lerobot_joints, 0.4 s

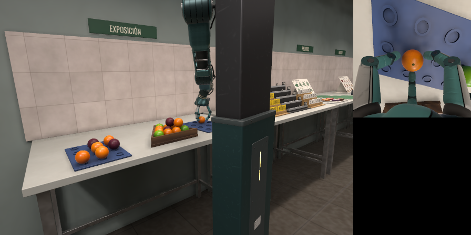R joints 55 39 45 30 -49 134, 444 -443 51, 7 -3 -100, -92 38 -7, 59, tips 0 -38 152, 33 19 152, -33 19 152. Torso joints 798. Base. Camera -437 603 323, 72 -66 -19, -68 -73 -4
{"j1.pos": 55.4, "j2.pos": 38.8, "j3.pos": 45.3, "j4.pos": 30.4, "j5.pos": -49.1, "j6.pos": 134.2, "grip.pos": 40, "thumb_x.pos": 0.0, "thumb_y.pos": -38.0, "thumb_z.pos": 151.9, "index_x.pos": 32.6, "index_y.pos": 18.8, "index_z.pos": 152.2, "middle_x.pos": -32.8, "middle_y.pos": 19.0, "middle_z.pos": 152.1, "t1.pos": 797.5, "forward.pos": 0.0, "left.pos": 0.0, "turn_left.pos": 0.0}

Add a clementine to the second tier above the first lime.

{"j1.pos": 55.4, "j2.pos": 39.8, "j3.pos": 41.1, "j4.pos": 31.9, "j5.pos": -46.2, "j6.pos": 132.0, "grip.pos": 35, "thumb_x.pos": 0.0, "thumb_y.pos": -32.8, "thumb_z.pos": 152.7, "index_x.pos": 31.8, "index_y.pos": 18.2, "index_z.pos": 152.5, "middle_x.pos": -31.9, "middle_y.pos": 18.2, "middle_z.pos": 152.2, "t1.pos": 797.5, "forward.pos": 0.0, "left.pos": 0.0, "turn_left.pos": 0.0}
